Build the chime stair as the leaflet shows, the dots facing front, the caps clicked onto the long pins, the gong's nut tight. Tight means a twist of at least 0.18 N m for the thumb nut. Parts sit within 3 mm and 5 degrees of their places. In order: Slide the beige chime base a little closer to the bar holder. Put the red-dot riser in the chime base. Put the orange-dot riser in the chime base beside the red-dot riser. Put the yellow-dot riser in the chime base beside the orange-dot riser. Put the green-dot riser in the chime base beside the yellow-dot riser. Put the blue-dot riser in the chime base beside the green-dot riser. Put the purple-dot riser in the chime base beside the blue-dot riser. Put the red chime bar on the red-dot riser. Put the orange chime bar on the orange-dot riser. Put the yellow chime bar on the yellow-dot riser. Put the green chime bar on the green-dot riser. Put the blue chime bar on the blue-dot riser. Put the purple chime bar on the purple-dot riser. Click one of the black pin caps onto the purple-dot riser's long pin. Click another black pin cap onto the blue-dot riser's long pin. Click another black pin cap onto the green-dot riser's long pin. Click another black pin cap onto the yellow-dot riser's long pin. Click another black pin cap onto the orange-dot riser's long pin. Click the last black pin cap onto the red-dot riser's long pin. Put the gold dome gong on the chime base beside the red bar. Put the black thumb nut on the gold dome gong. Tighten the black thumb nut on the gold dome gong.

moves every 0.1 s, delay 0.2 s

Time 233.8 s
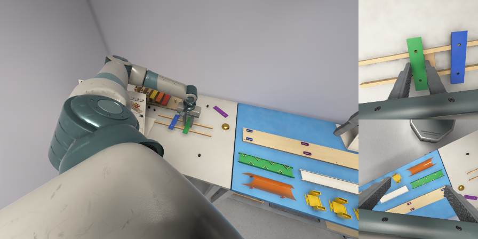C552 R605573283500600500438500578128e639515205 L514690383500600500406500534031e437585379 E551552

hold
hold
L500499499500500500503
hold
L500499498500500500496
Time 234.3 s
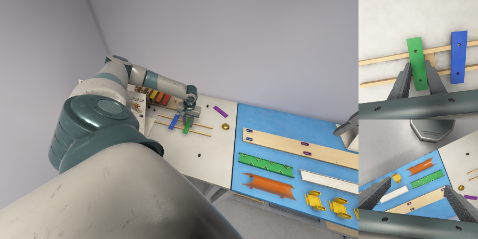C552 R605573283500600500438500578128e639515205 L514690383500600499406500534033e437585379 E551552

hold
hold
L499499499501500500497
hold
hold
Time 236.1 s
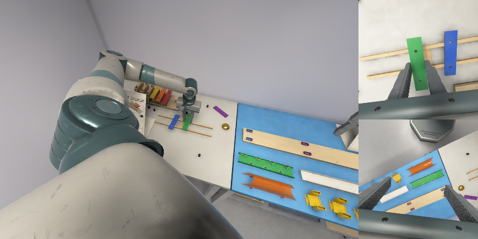C552 R605573282500600500438500578128e639515205 L511674386501600500406500534032e429576380 E551552

L441477556
L438486559
L437491561501499501500
L436493562501499501500
L436494562
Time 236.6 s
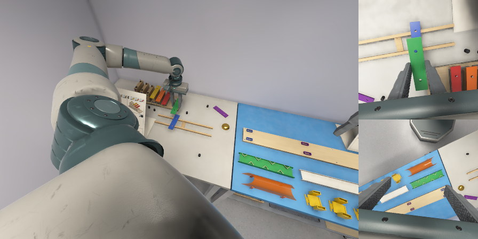C552 R605573283500600500438500578128e639515205 L491663406501600499406501533032e415564376 E551552

L435494561501499500500
L436495561501499500500
L437497559
L441500556501499501500
L450504547e515509507
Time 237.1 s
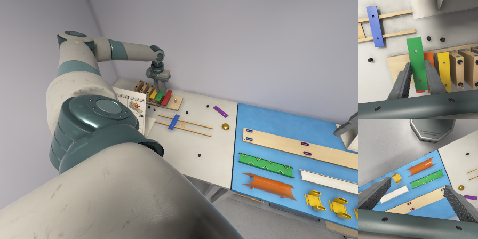C552 R605573282500600500438500578128e639515205 L466661432501600499405501532032e412562374 E551552

L462507536502499501500
L476508523
L486507512
L494505504
hold
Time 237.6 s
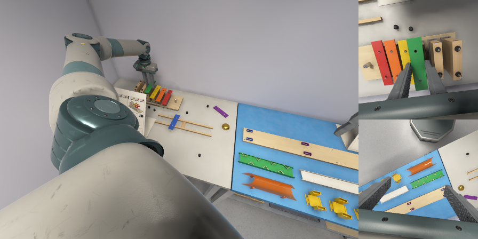C552 R605573282500600500438500578128e639515204 L449664448500600500405500531032e416564376 E551552

hold
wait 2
L500499499
L500500499
L500502499
L500504499500499500500
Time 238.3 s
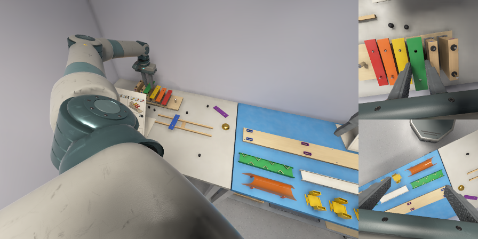C552 R605573282500600500438500578128e639515205 L448665449500600501405499531032e416565376 E551552

L500505499
L500506498
L500506498
L500506498
L500506498
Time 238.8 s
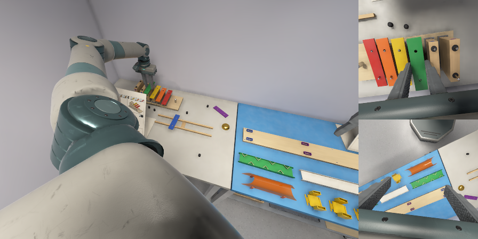C552 R605573282500600500438500578128e639515205 L448668449500600500405500530032e417566376 E551552

L500505499
L500504499
L500503499
hold
hold
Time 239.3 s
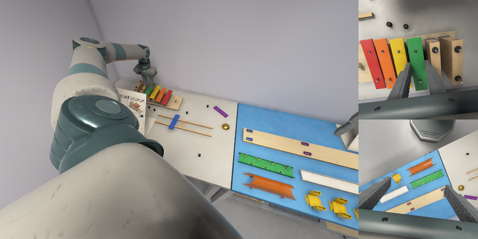C552 R605573282500600500438500578128e639515205 L448670449500600500405500530032e419568377 E551552

L500500498500500500515
L500500498500500500504
hold
L500498499
L500497499
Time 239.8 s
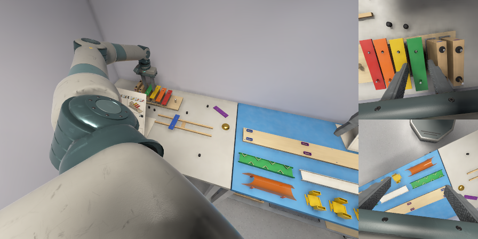C552 R605573282500600500438500578128e639515205 L448671449500600500405500530036e419568377 E551552

L500487498
L501476497
L508468488500501500500
L517467475
L530475458500502500500
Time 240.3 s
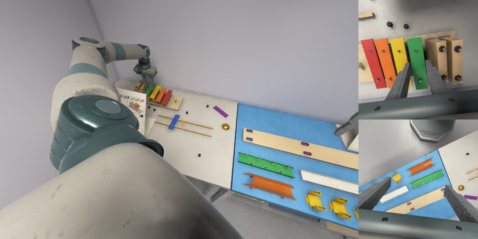C552 R605573282500600500438500578128e639515204 L448667449500600501405499530036e416565376 E551552

L540485444500503500516
L547494435
L550501431499503499500
L552505429499503499500
L553507429499503499500
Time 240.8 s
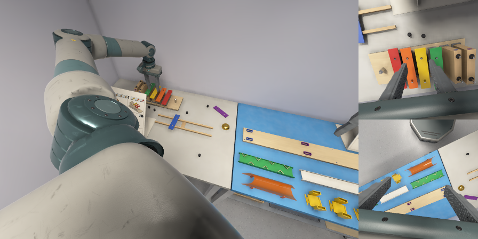C552 R605573282500600500438500578128e639515205 L462660431499600501406499533052e408558372 E551552

L552512429499503499500
L551517431499503499500
L546528437499503499500
L540537445499503500500e526527511
L529542459
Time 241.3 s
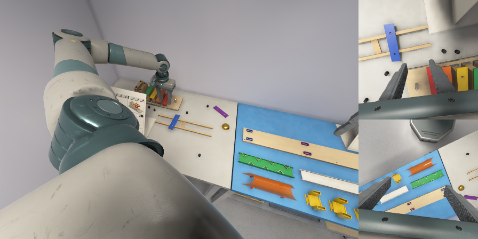C552 R605573282500600500438500578128e639515205 L482665404500600501407499537052e411562374 E551552

L519540474
L509531485
L503521492
L501511496
hold
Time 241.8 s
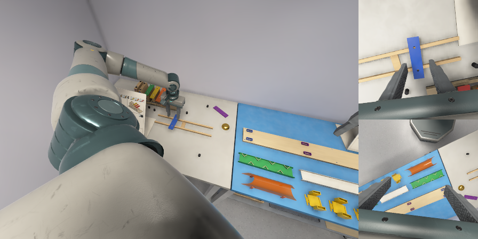C552 R605573282500600500438500578128e639515205 L491680391499600500408499539052e418571376 E551552

hold
hold
hold
L500505499
L500511498500500499500
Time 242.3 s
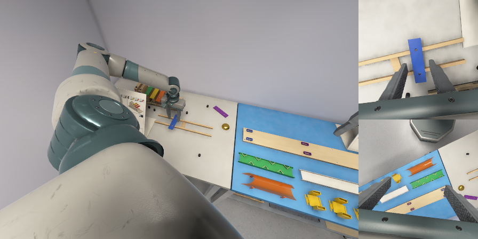C552 R605573283500600500438500578128e639515205 L491682391500600500408500539052e419572376 E551552

L500517498
L500518498
L500515499
L500510498
hold
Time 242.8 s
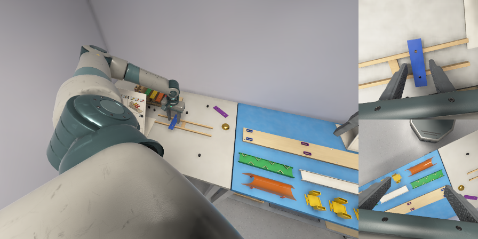C552 R605573283500600500438500578128e639515205 L491688391500600500408500539052e421575376 E551552

L500501499
hold
L500499499500500500479
L500499499
hold
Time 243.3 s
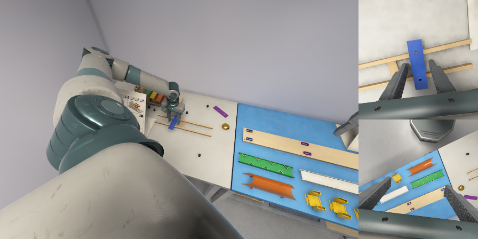C552 R605573282500600500438500578128e639515205 L492690390501600500408501539037e421576376 E551552

L500499499500500500497
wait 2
L500499499501500500503
hold
L500499499500500500497
hold
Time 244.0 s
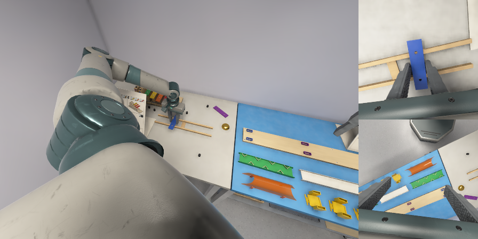C552 R605573283500600500438500578128e639515205 L492690390501600500408500539035e421576376 E551552

hold
hold
hold
hold
L500498498500500500503
hold
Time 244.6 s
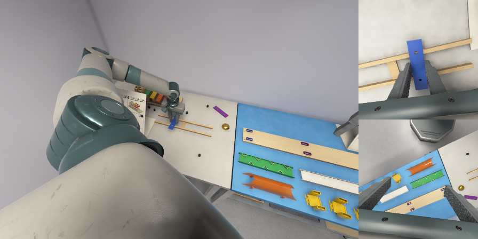C552 R605573283500600500438500578128e639515205 L492690391501600500408501539032e421576376 E551552

L500499499500500500496
L499499499
L499499499501500500497
hold
hold
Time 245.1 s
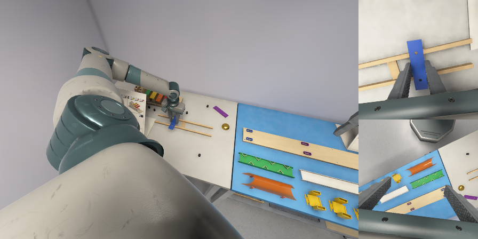C552 R605573283500600500438500578128e639515205 L492690391501600500408501539032e421576376 E551552

L500499499500500500496
L500499499500500500509
hold
hold
hold
hold
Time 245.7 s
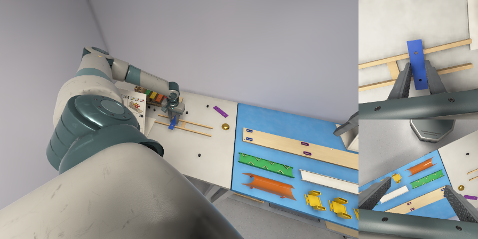C552 R605573283500600500438500578128e639515205 L492690391501600500408501539032e421576376 E551552

L500484499
L499468500
L494448505
L487436512
L474437528500499500500
L461446542
L450461555499498500500
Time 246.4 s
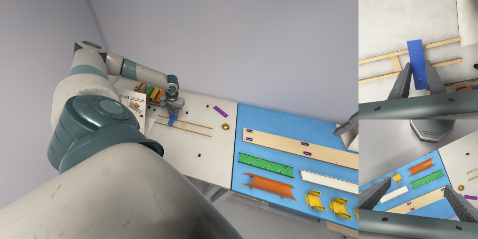C552 R605573282500600500438500578128e639515205 L489674393501600501408500539032e414566375 E551552

L445474562500497500500
L441483565500497501500
L440487567501497501500
L439489567501497501500
L439490567501497500500
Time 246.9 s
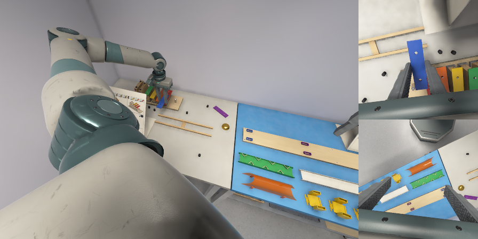C552 R605573283500600500438500578128e639515205 L470661416501600499407501536032e406557371 E551552

L440492565501497500500
L443495562502497501500
L451500553
L462505541501498501500e524516511
L475507526501499501500e520514509
